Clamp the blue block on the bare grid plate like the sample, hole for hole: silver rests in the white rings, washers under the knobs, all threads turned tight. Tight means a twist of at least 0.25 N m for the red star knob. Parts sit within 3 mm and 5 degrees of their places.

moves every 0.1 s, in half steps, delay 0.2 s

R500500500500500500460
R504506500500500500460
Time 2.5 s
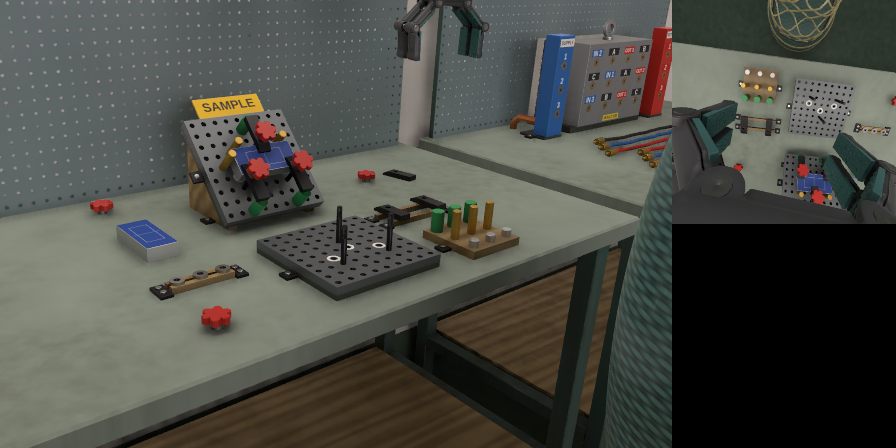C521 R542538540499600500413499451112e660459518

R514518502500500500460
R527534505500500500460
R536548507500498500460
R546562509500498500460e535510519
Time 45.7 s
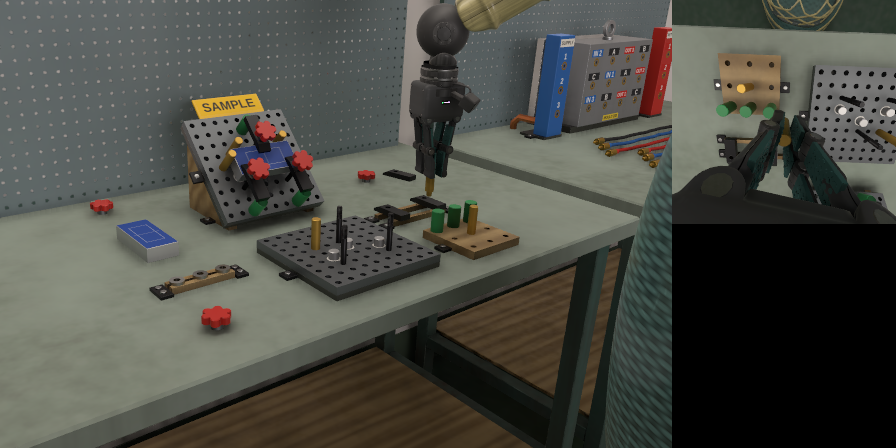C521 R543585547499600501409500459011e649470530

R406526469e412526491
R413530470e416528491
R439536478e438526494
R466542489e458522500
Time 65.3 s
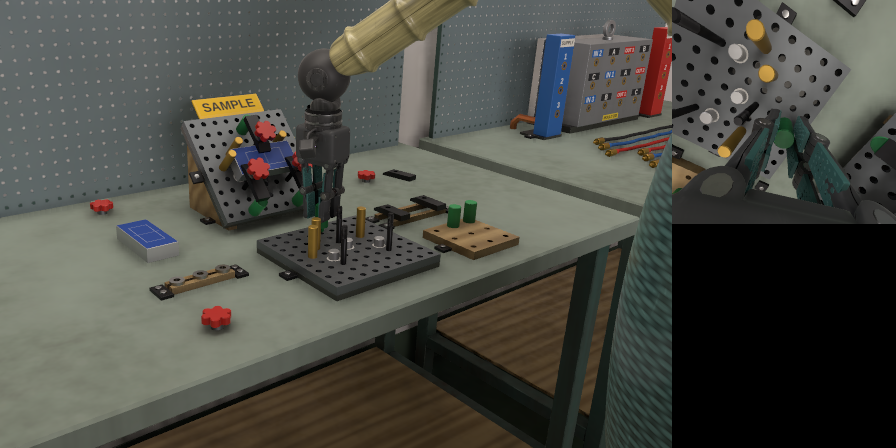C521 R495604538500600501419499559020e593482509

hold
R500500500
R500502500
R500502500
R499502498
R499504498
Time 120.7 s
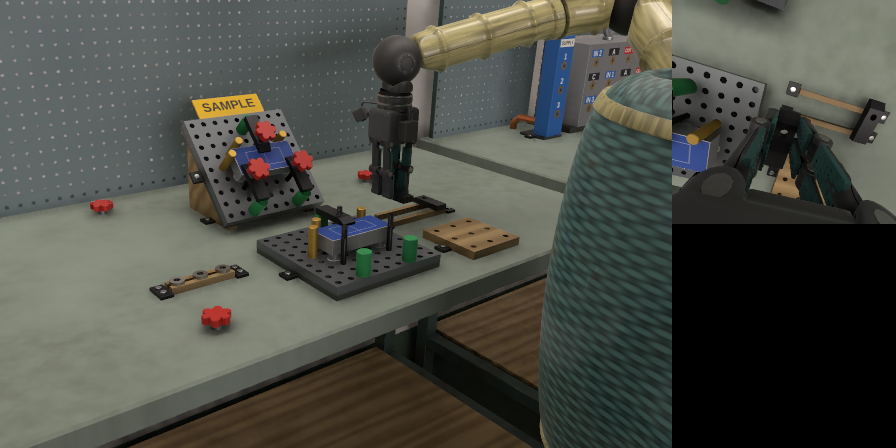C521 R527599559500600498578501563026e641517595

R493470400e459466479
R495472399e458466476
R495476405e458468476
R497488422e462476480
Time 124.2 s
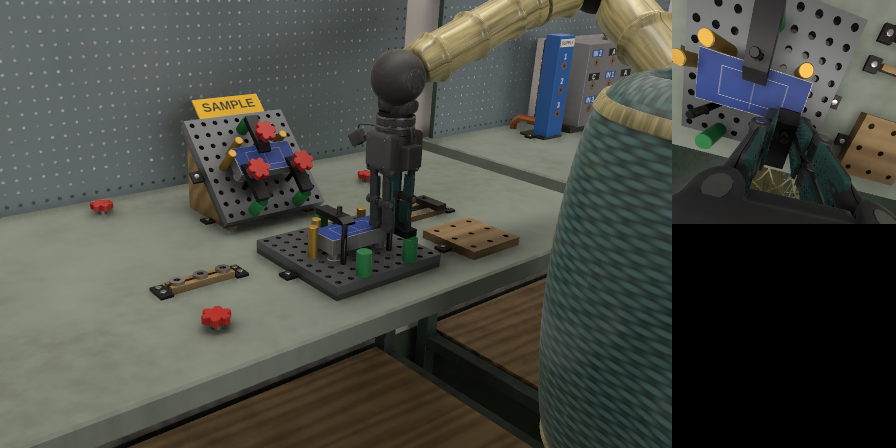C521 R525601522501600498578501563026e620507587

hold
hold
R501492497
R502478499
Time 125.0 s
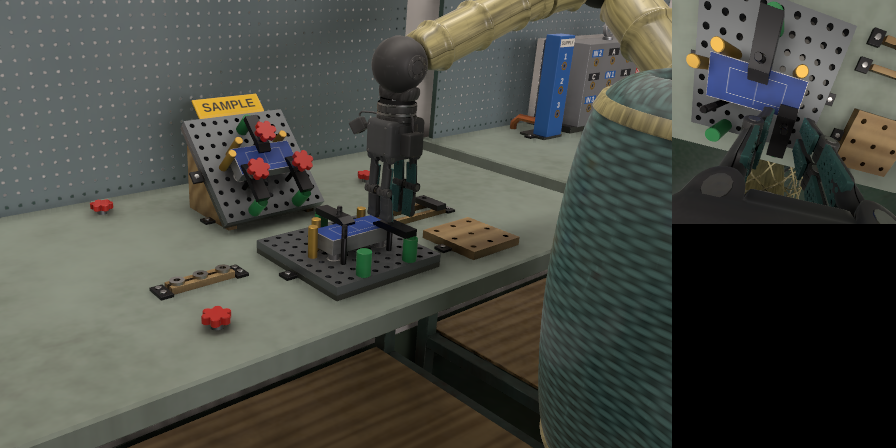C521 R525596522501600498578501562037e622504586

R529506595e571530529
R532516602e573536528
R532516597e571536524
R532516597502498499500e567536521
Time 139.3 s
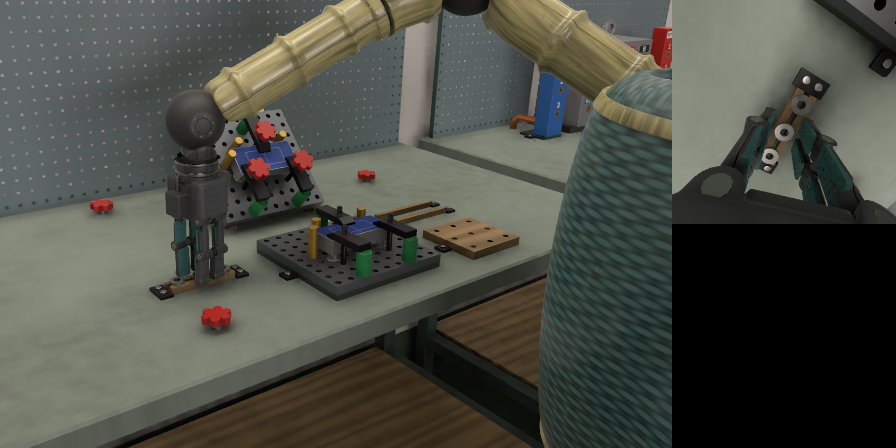C521 R449615496499600498578500437033e551507539

R500502500500500500500
hold
hold
hold
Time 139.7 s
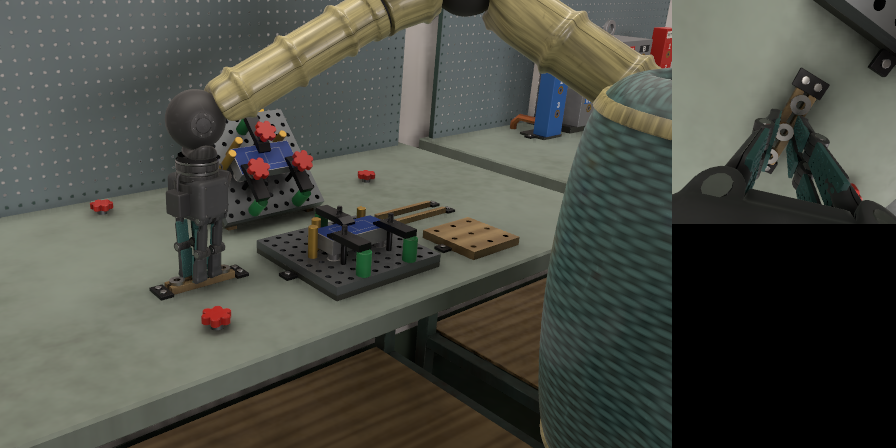C521 R450615496499600498578499437019e551507540

R499488498e503500505
R502468499
R515444504
R534430506500498500500
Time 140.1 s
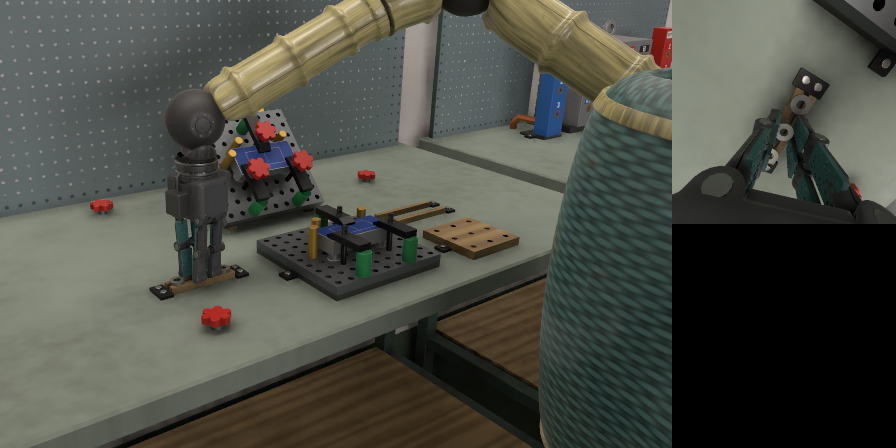C521 R450615496499600498578499437019e552507540

R562436511e559450528
R586448515499498498500
R599464518499498498500
R603474518499498498500
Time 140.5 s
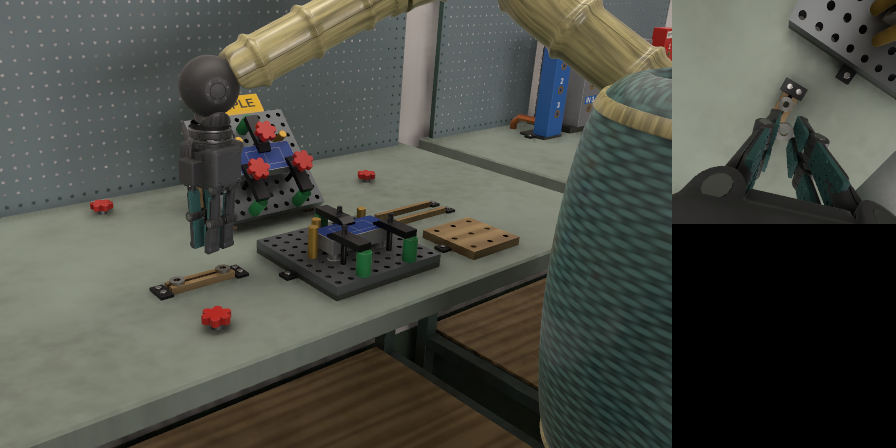C521 R454603497498600498578500438019e560498543

R606482519499496498500e583462541
R606486519e584470542
R607488521499498498500e584470538
R602490519e581472531
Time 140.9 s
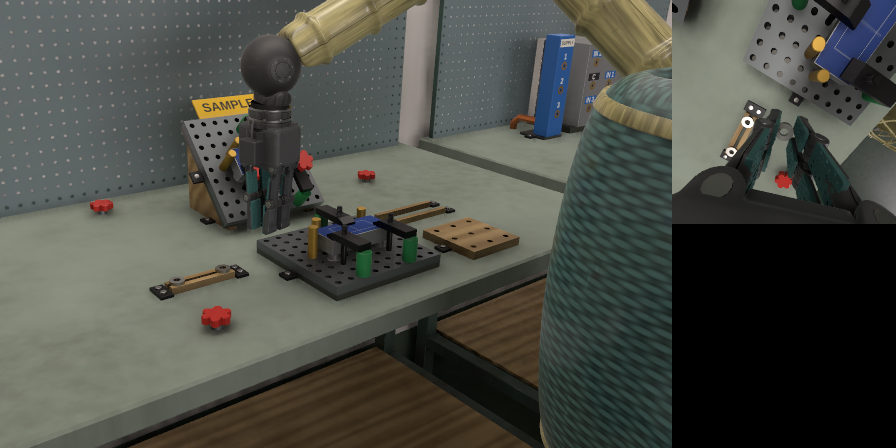C521 R476595500498600498579500439019e578487551

R586490515499498498500e571478524
R567494511e555488518
R539502508501498497500e528496513
R517512503
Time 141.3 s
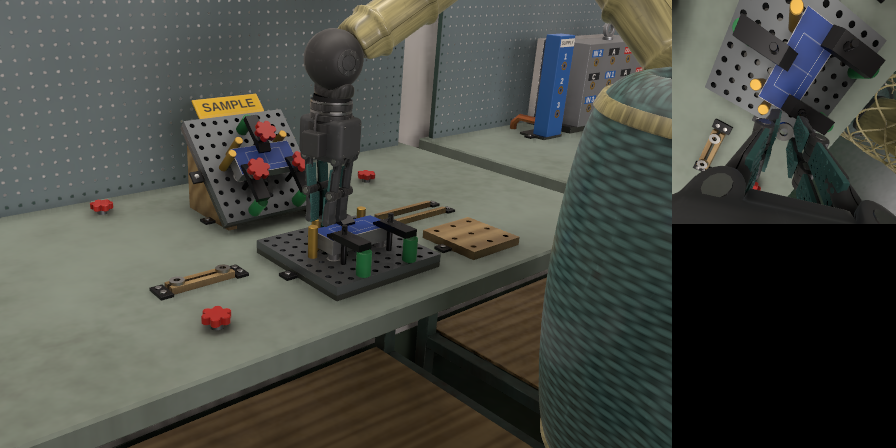C521 R498593504498600498580500441019e596481557

R504512500
R502508499
R500504500
hold
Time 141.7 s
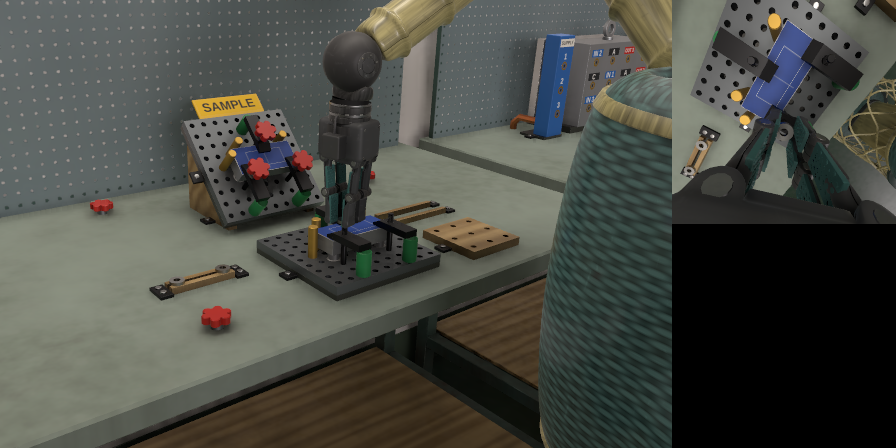C521 R506594506499600498581500442019e600480559

hold
hold
hold
hold
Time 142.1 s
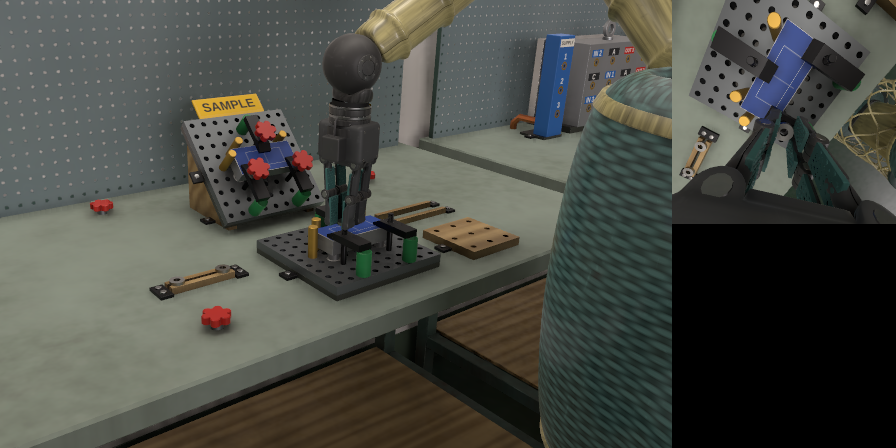C521 R506595506499600498581499441019e599481559

R498502501
R498506501
R498506501
R500506500
R500508500
R500512500
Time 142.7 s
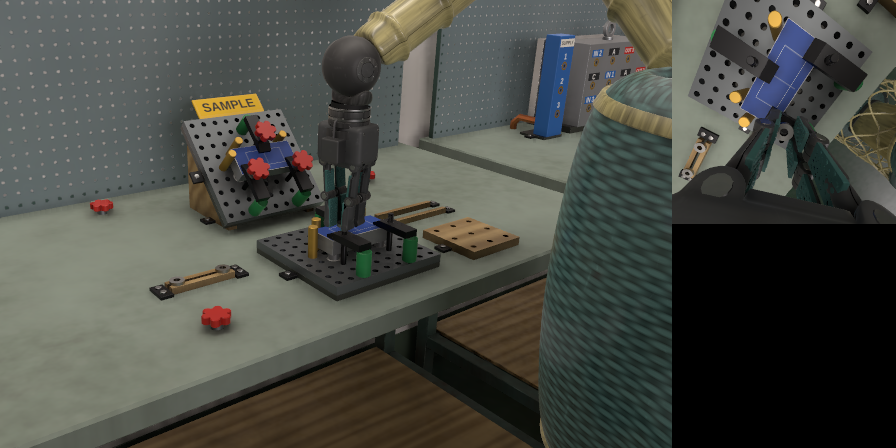C521 R505596506499600498581499442019e599481559

R499512498
R499510498
R500510500
R500508500
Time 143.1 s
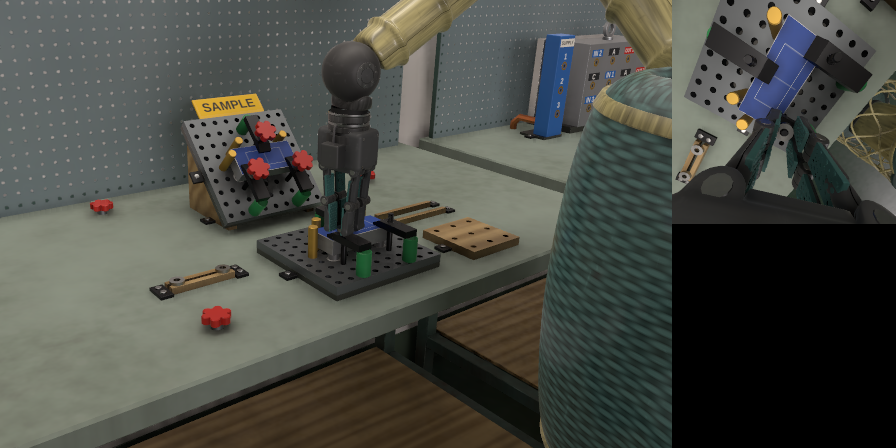C521 R506597506499600498581499441019e598481559

hold
hold
R500500500
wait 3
R500500500500500500514
hold
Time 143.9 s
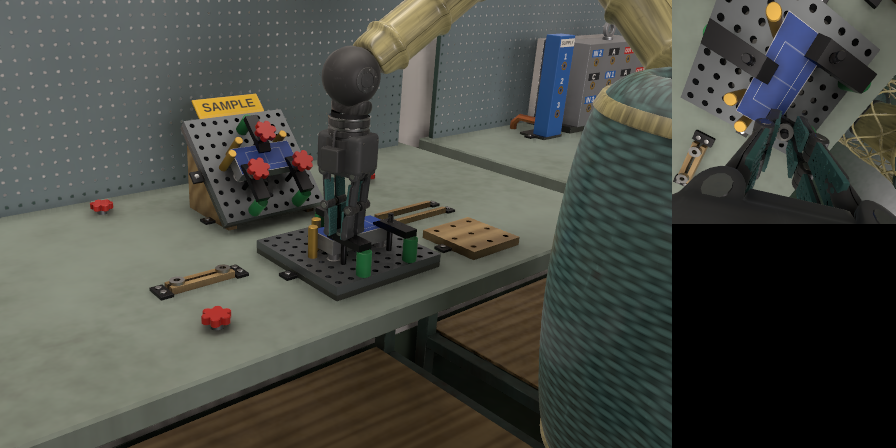C521 R506599506499600498581500441019e597482559

hold
hold
R499494498
R499482498
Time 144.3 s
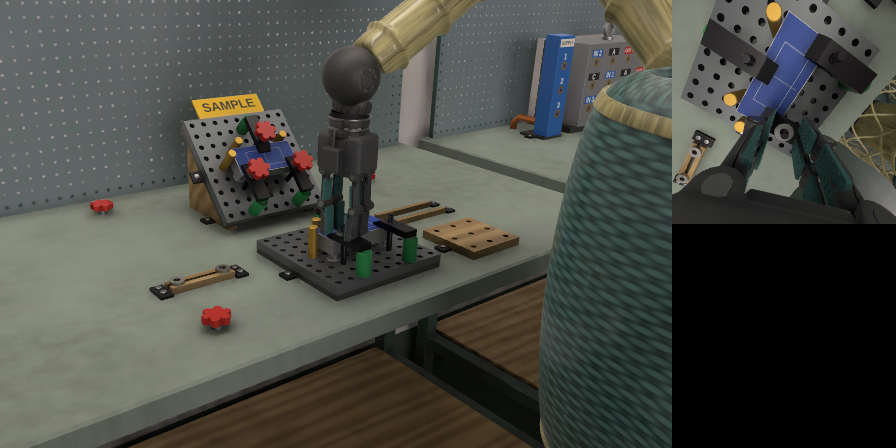C521 R506599506499600498581500441033e597482559

R495468498
R480456494
R455462488500502500500
R424486480e445512477
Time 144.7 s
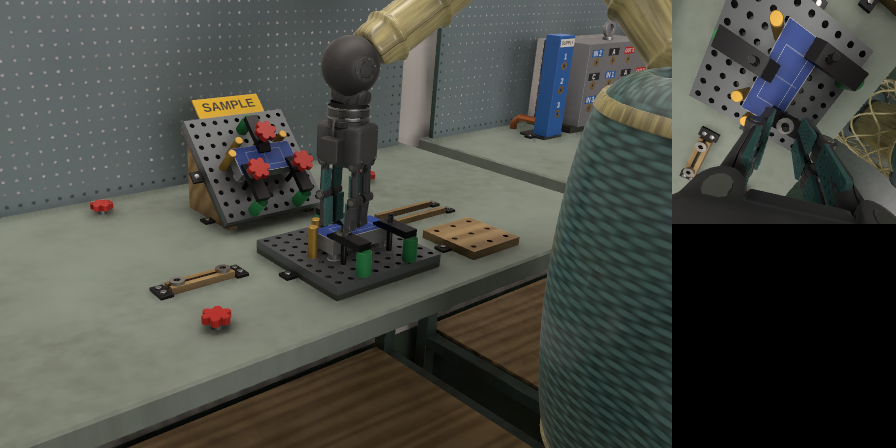C521 R505594506499600498581500442033e599480559

R406508473500502500500e419526474
R400518474500502500500e412532468
R400520474501502502500e412534464
R400522474501502502500e416536462
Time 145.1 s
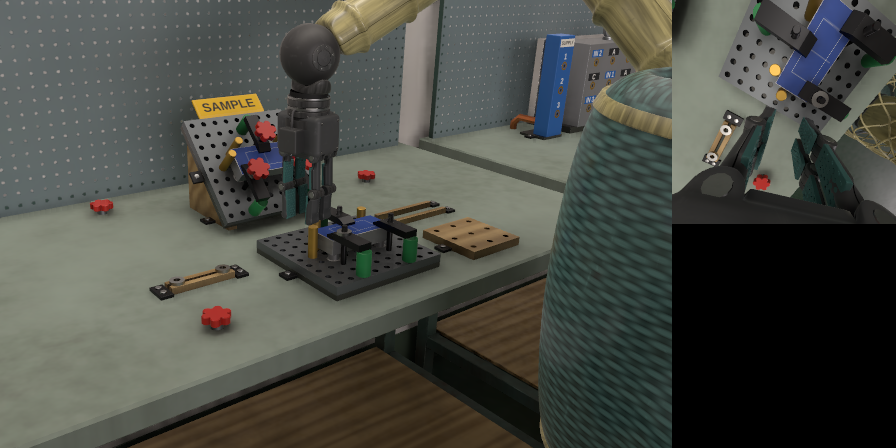C521 R491591502499600498580499441033e588482554

R400524474501504502500e418540461
R400526474
R401528473
R407530475501502502500
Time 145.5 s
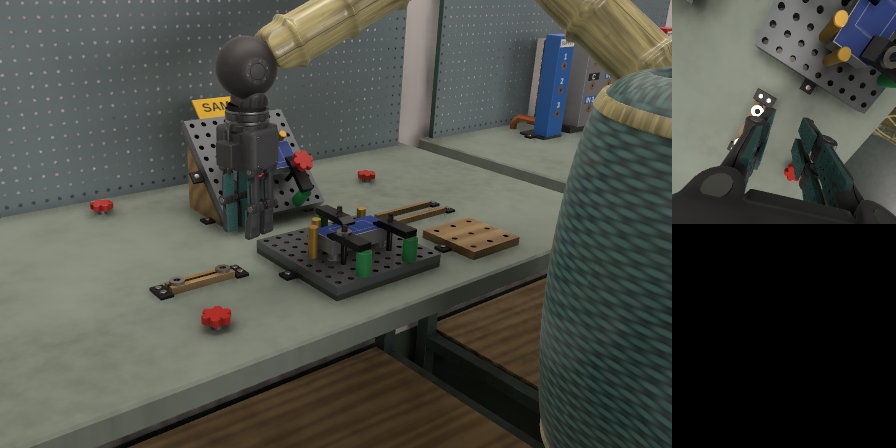C521 R466597496500600498579499439033e569491546

R416534477e434552462
R435538484499502503500
R456534490
R476526496501502502500
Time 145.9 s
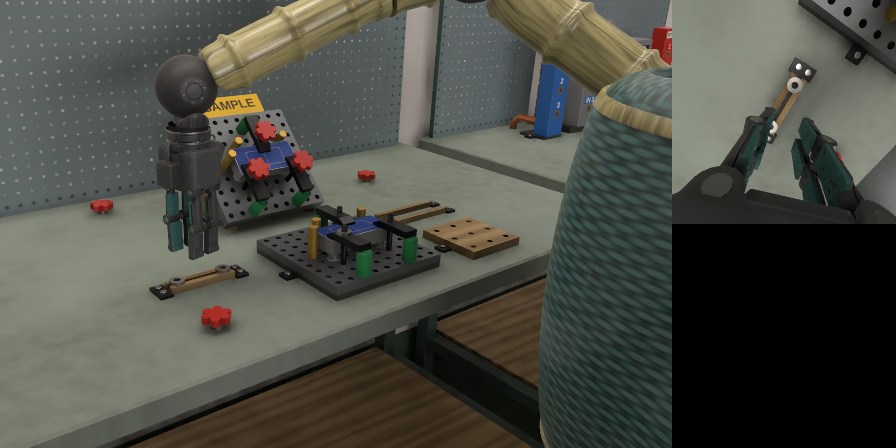C521 R447603490500600498579499438033e553502536

R488518499
R496512500
hold
R500502500
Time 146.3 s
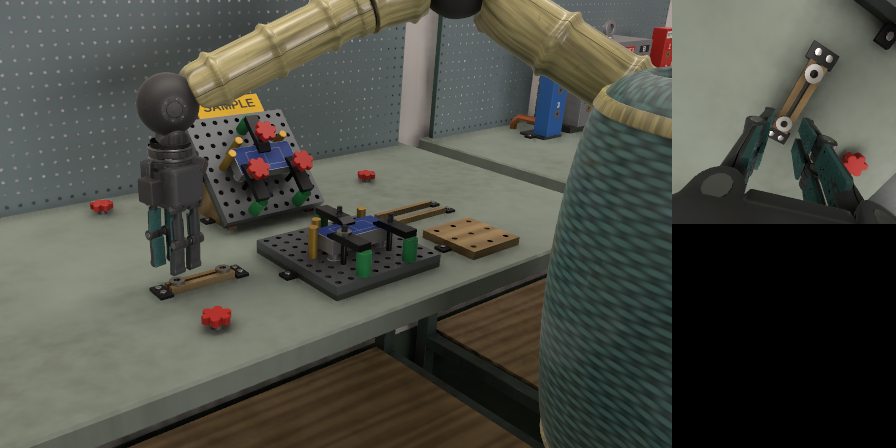C521 R442609489499600498578499437033e547508533

hold
hold
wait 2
R501512497
R501526497
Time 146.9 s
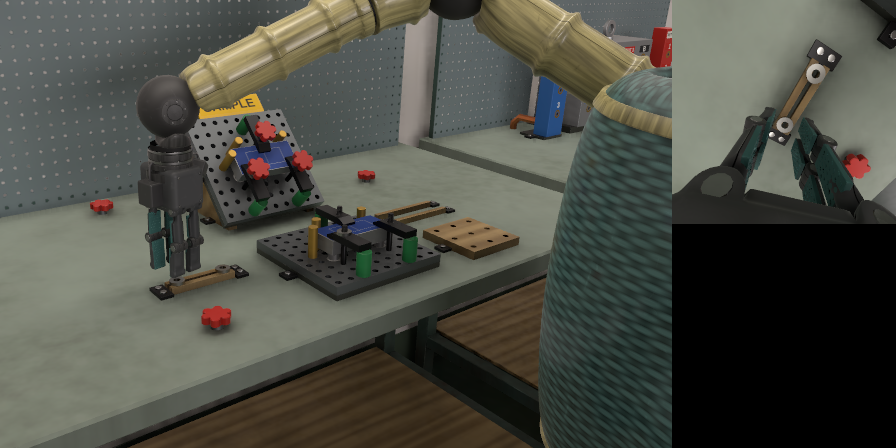C521 R442609489499600498578500437033e547508533

R500528500
R501522502
R503514501
R500508500
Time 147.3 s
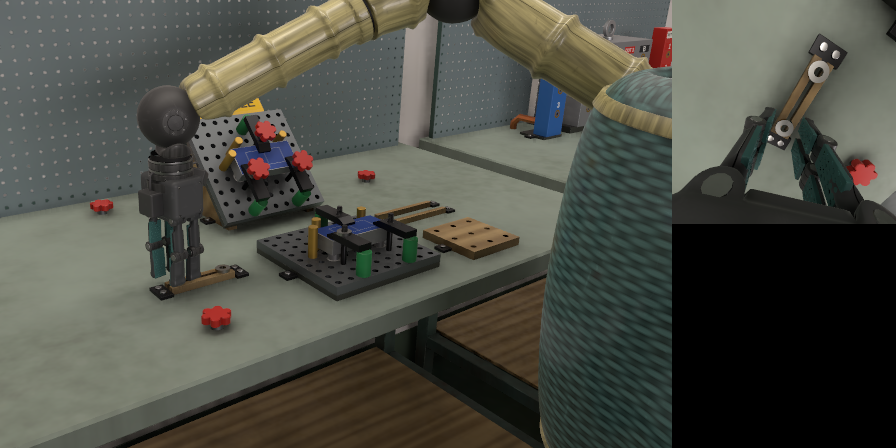C521 R442613489499600498578500437033e545509533

hold
R499504498500500500466
hold
hold
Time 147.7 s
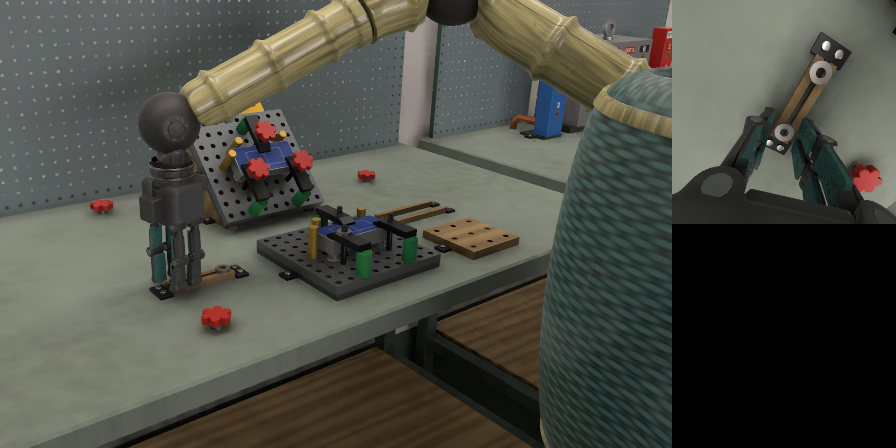C521 R442615489499600498578500437033e545510533

hold
hold
hold
R500488500
R501472502
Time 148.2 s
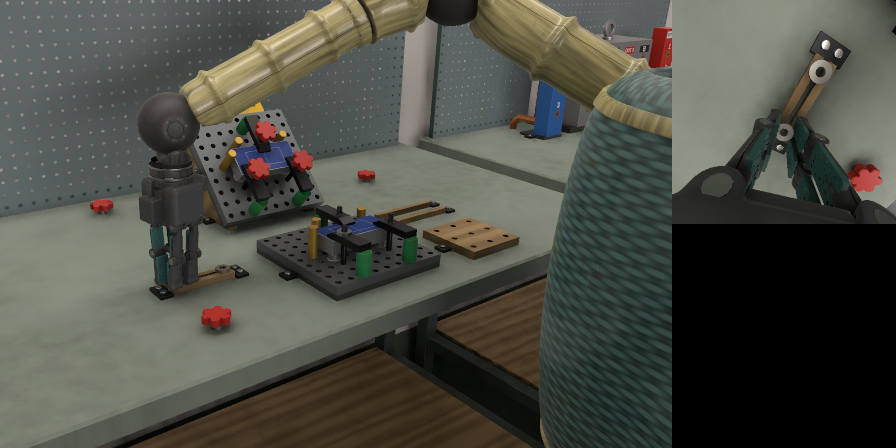C521 R442615489499600498578499437019e545510533

R507448506e520478510
R519436513e531468519
R544444528500498500500e548458533
R568456541e564454547
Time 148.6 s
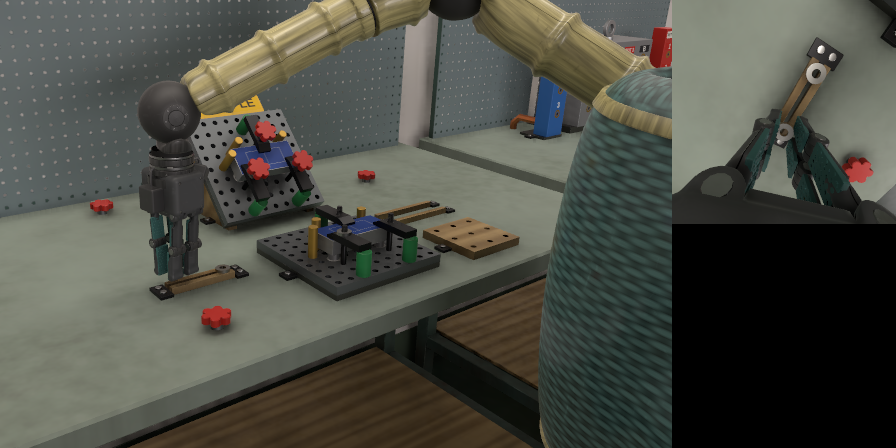C521 R442609490499600498578500437019e547507534

R581468550499498498500
R584478553499498498500
R585484555499498498500
R587486554499498498500e576472555
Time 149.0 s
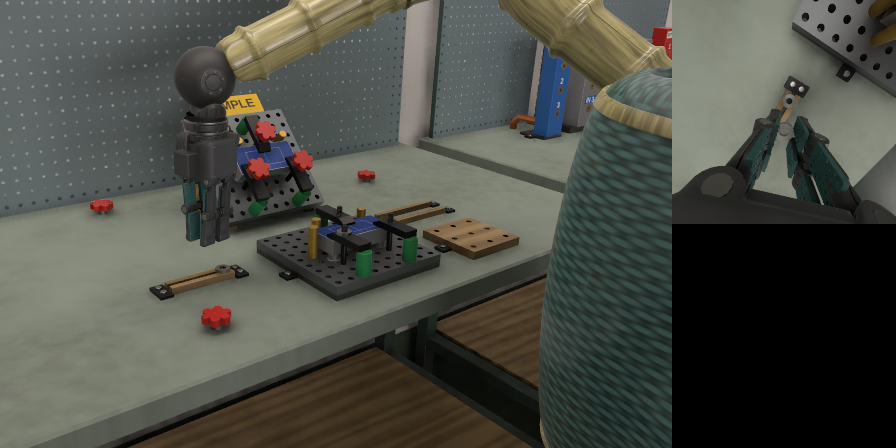C521 R455599498498600498579500438019e560498542

R587486554e578478554
R585490555499498498500e580480549
R584488553501496497500e580480544
R584488553e582482543
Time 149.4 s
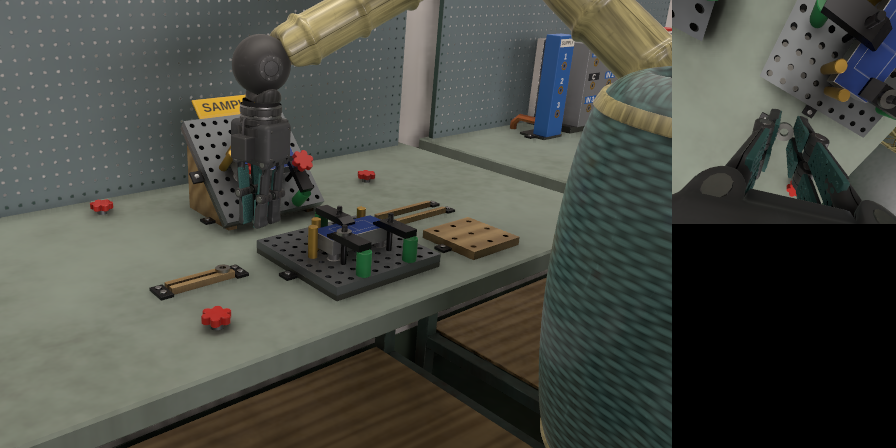C521 R472596508498600498579500439019e577490554

R582490552e583486541
R578490549499498498500
R565492540
R550494532
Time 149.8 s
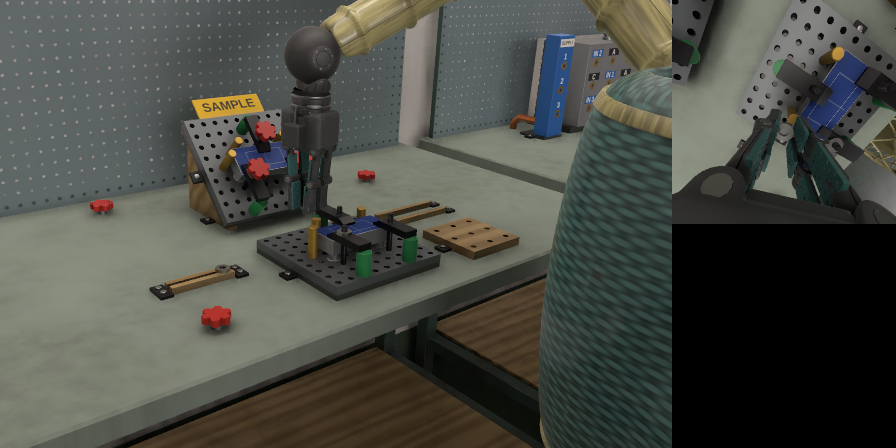C521 R492593521498600498580500440019e596487563

R526504517
R508510507
R500512500
R499508498
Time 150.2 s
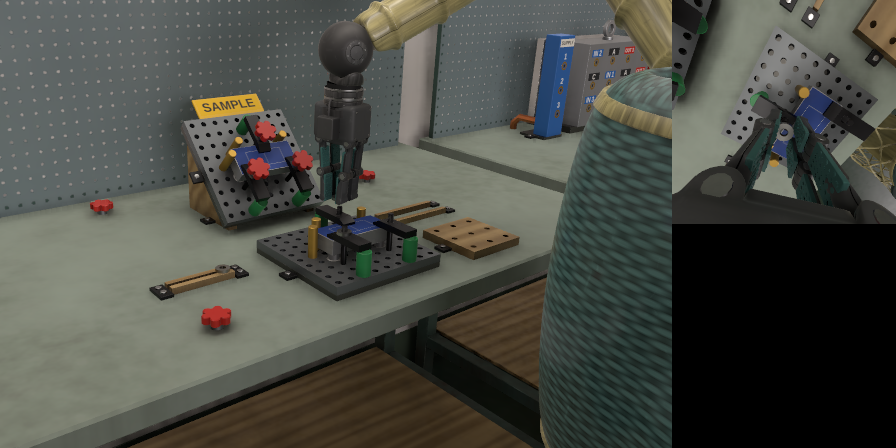C521 R503592528499600498581500441019e607485568

R500504500
R500502500
hold
hold
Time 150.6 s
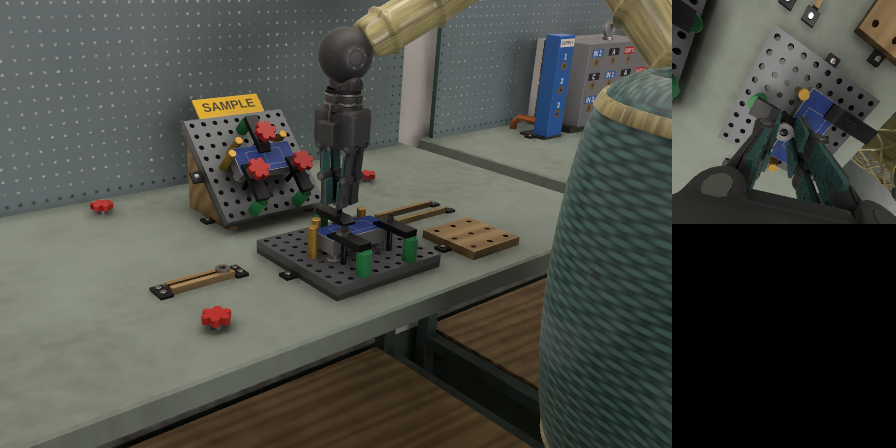C521 R503594528499600498581499441019e606486568

hold
R500500500
R500502500
R501504502
R500506500
R500508500
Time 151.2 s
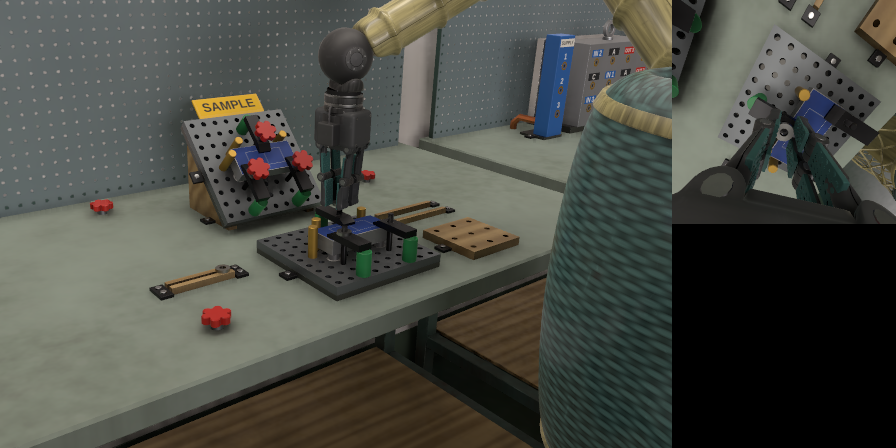C521 R503595528499600498581499441019e606486568

R500508500e498506505
R500510500e499508507
R502510499
R501510497
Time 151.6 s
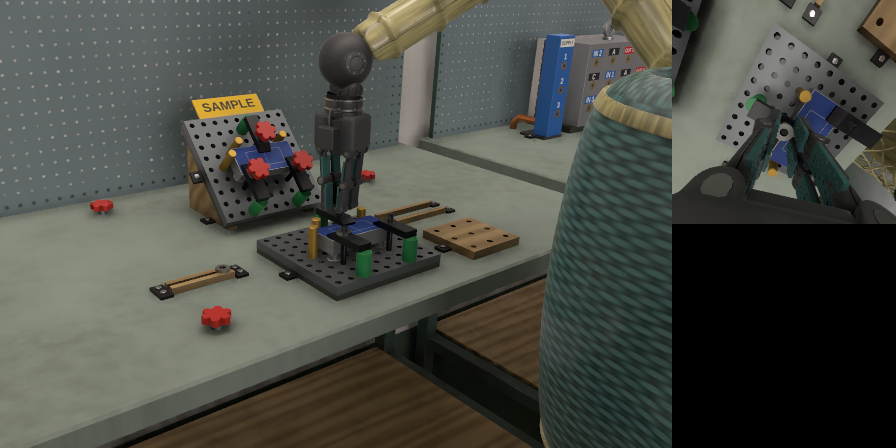C521 R503597529499600498581499441019e606487568

R499510498
R500508500
hold
hold
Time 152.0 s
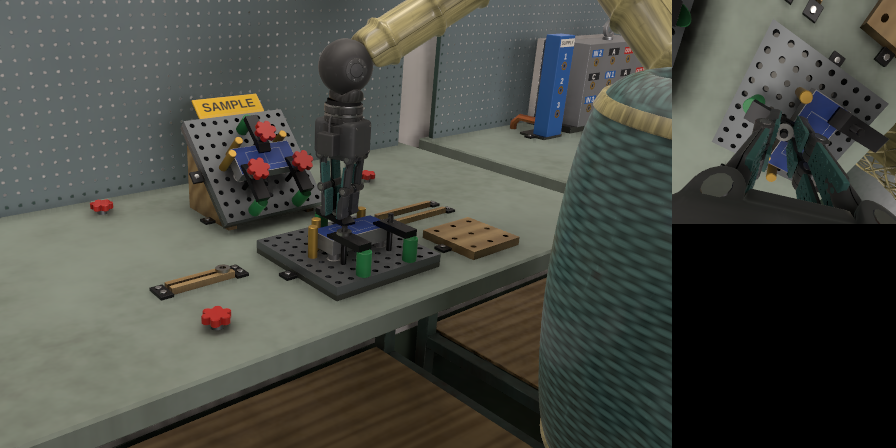C521 R504599528499600498581499441019e605487569

R500502500500500500514
hold
hold
hold
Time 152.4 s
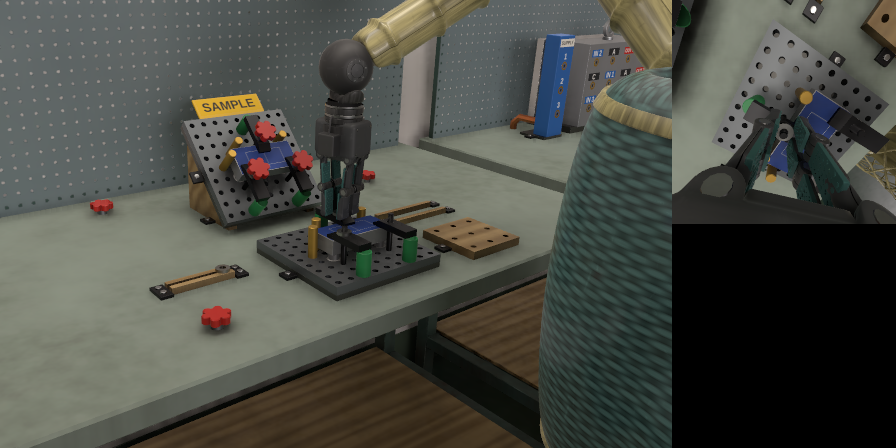C521 R504599528499600498581500441020e605487569

R498500501
R498488501
R497472499
R487458491
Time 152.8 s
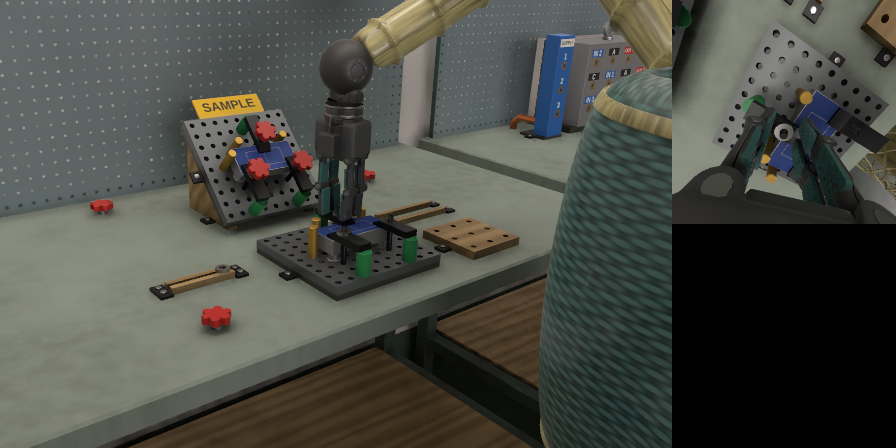C521 R504599528499600498581500441033e605487568

R472454482e489490485
R445476468500502500500e455500479
R422504455e421510468
R409522447500502500500e404516461
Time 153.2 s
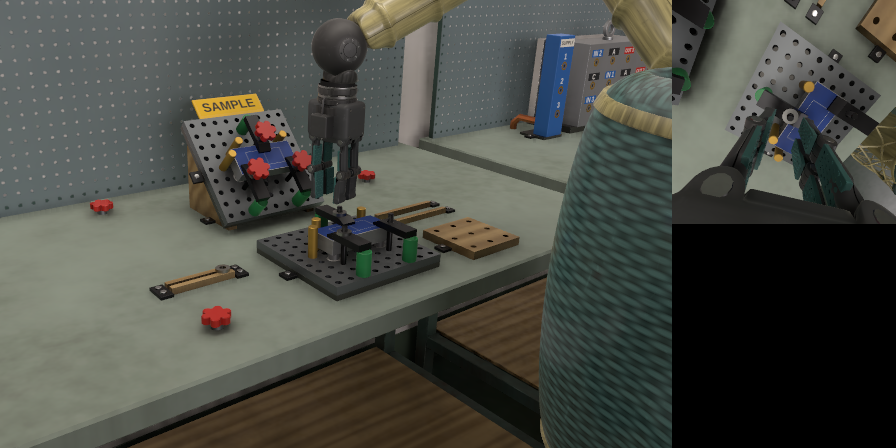C521 R499590526499600498581500441033e605485566

R409524447e408522459
R413526450501502502500e410526458
R413530450501504502500e413530457
R415536451e416534458
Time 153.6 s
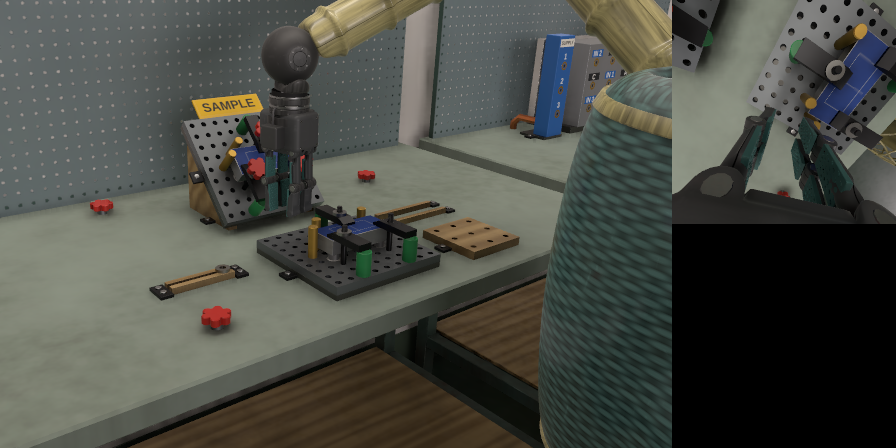C521 R482594516499600498580499440033e586488559

R422540455501502502500e423536459
R437540463499502503500
R455538475499502503500
R474530486
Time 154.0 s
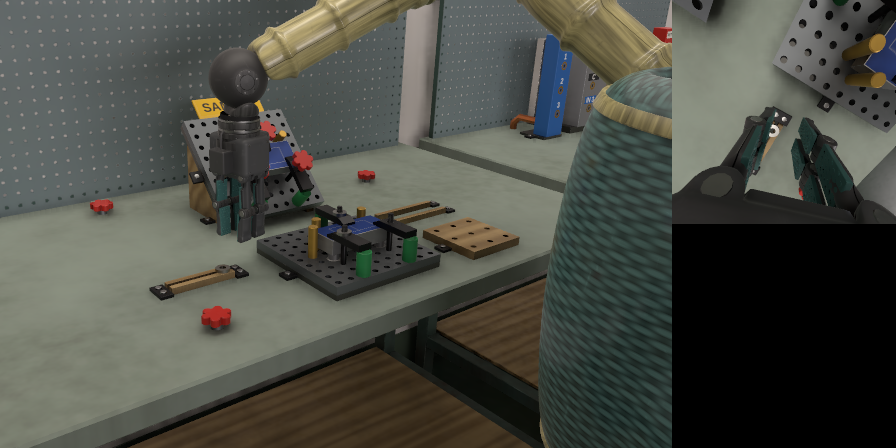C521 R462602505499600498579499438033e567496549

R488522493
R496514497
R500508500
hold
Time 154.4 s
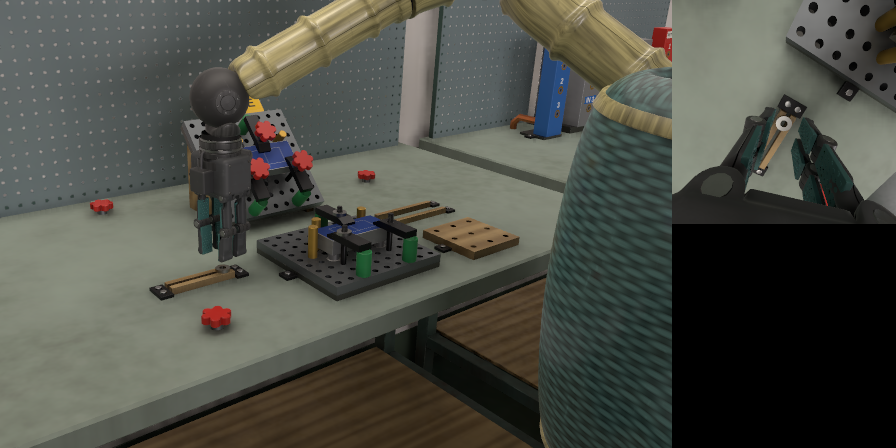C521 R457608502499600498578500438033e560501545

hold
R500500500
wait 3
R500514500
R499526498
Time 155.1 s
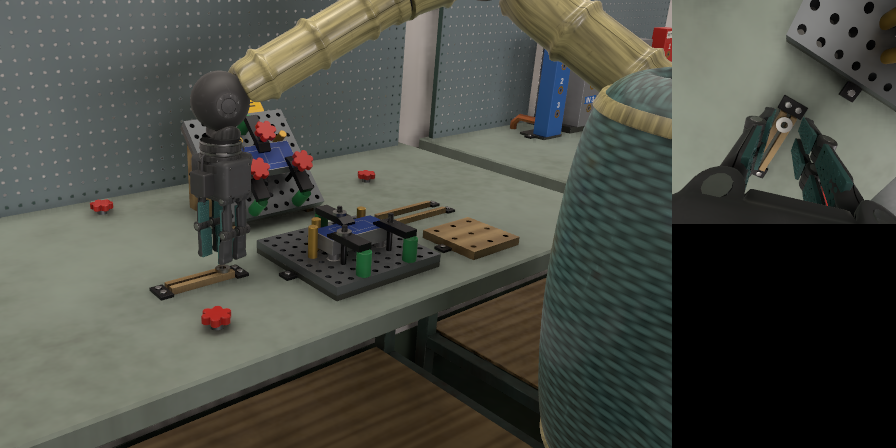C521 R457609502498600498578500438033e560501546

R499528498
R500520500
R500514500
R500508500
